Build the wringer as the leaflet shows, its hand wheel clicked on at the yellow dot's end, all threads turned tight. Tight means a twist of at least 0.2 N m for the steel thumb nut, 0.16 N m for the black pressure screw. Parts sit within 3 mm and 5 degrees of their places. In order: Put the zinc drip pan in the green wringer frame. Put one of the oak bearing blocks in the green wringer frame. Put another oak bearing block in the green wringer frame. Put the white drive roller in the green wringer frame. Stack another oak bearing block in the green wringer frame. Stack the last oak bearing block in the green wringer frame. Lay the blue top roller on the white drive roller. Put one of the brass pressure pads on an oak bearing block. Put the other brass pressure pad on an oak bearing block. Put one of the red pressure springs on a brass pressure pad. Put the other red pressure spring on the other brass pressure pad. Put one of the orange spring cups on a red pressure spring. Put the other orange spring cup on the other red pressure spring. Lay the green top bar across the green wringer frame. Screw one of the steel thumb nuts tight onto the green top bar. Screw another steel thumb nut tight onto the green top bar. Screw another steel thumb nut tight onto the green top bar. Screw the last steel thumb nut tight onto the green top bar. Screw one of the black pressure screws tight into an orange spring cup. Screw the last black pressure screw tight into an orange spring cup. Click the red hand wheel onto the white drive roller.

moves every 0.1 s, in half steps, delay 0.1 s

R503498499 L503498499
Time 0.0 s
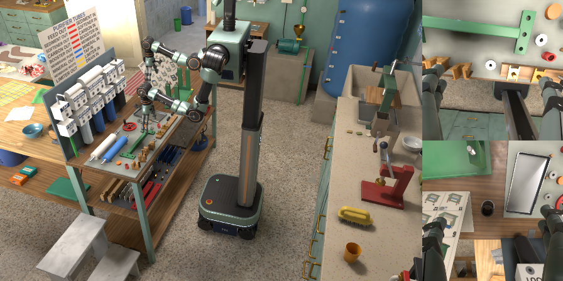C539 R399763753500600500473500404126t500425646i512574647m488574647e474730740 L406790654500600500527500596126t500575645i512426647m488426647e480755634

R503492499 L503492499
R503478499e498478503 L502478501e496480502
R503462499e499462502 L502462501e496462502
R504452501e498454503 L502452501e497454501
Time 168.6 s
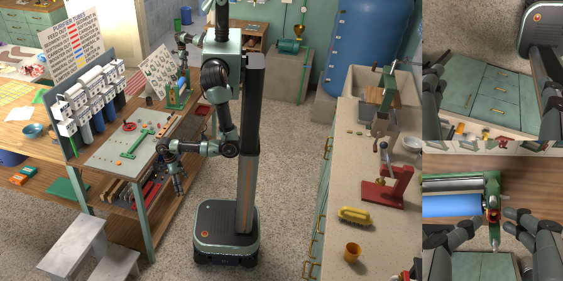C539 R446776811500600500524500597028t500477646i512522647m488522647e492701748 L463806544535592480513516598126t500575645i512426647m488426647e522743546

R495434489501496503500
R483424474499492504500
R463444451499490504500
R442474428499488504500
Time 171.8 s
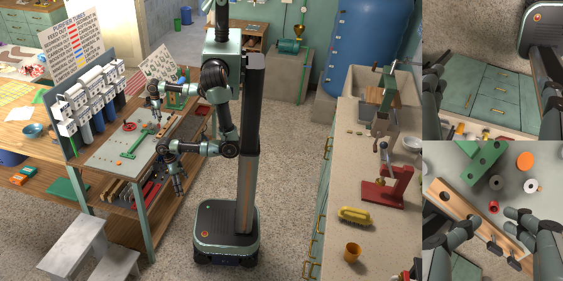C539 R413803688500600500452500588029t500476646i512523647m488523647e492744681 L463806543535592480513516598126t500575645i512426647m488426647e522743546

hold
hold
hold
R502500501
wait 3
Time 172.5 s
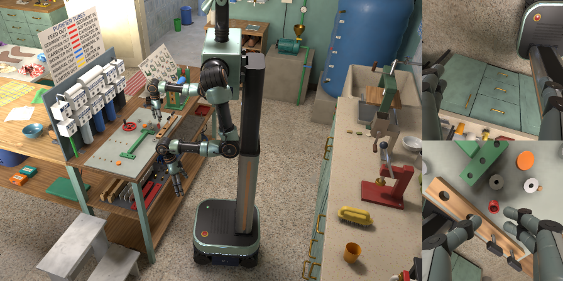C539 R413803688500600500452500588029t500476646i512523647m488523647e492744681 L463806543535592480513516598126t500575645i512426647m488426647e522743546

R502514501
R503530502
R504540501
R503542499
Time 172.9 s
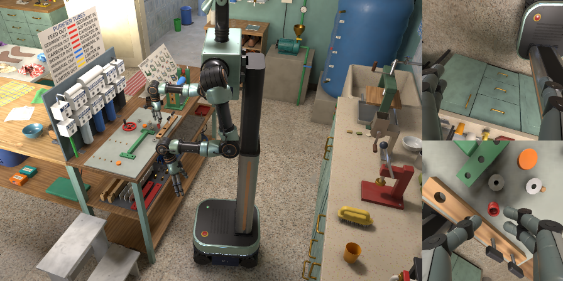C539 R413807688500600500452500588029t500476646i512523647m488523647e492744681 L463806543535592481513516598126t500575645i512426647m488426647e522743546

R503534499
R503522499
R503510499
hold
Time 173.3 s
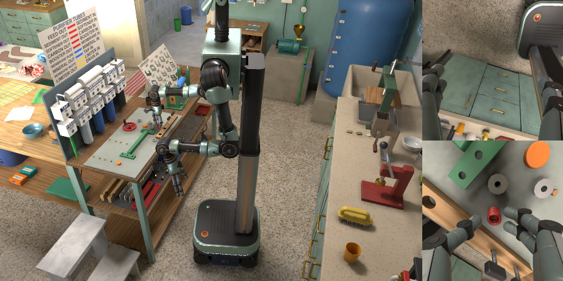C539 R413814688500600500452500588029t500476646i512523647m488523647e492744681 L463806543535592480513516598126t500575645i512426647m488426647e522743546

hold
R500498500t500504500i500496500m500496500
Rt500505500i500495500m500495500
Rt500505500i500495500m500495500
Rt500505500i500495500m500495500
